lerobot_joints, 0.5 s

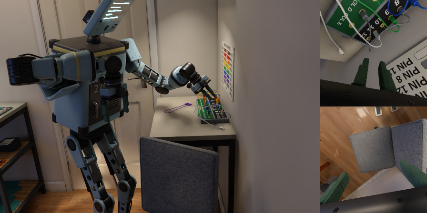R joints 131 58 -110 122 -75 86 -119, 377 -264 247, 0 0 -100, 1 100 0, 110. L joints 38 42 -16 115 24 -90 -6, 530 384 152, 64 20 -74, 32 81 50, 22. Torso joints 498. Base. Camera 1125 -1091 637, -51 80 -32, 85 52 -6
{"right_j1.pos": 131.0, "right_j2.pos": 57.8, "right_j3.pos": -110.2, "right_j4.pos": 122.0, "right_j5.pos": -75.0, "right_j6.pos": 85.9, "right_j7.pos": -118.6, "right_grip.pos": 100, "left_j1.pos": 37.5, "left_j2.pos": 42.5, "left_j3.pos": -15.8, "left_j4.pos": 115.2, "left_j5.pos": 23.6, "left_j6.pos": -90.2, "left_j7.pos": -6.2, "left_grip.pos": 20, "t1.pos": 498.4, "forward.pos": 0.0, "left.pos": 0.0, "turn_left.pos": 0.0}

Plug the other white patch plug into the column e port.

{"right_j1.pos": 131.0, "right_j2.pos": 57.8, "right_j3.pos": -110.2, "right_j4.pos": 122.0, "right_j5.pos": -75.0, "right_j6.pos": 85.9, "right_j7.pos": -118.5, "right_grip.pos": 100, "left_j1.pos": 43.1, "left_j2.pos": 52.5, "left_j3.pos": -26.3, "left_j4.pos": 116.7, "left_j5.pos": 34.0, "left_j6.pos": -81.2, "left_j7.pos": -41.0, "left_grip.pos": 20, "t1.pos": 498.4, "forward.pos": 0.0, "left.pos": 0.0, "turn_left.pos": 0.0}
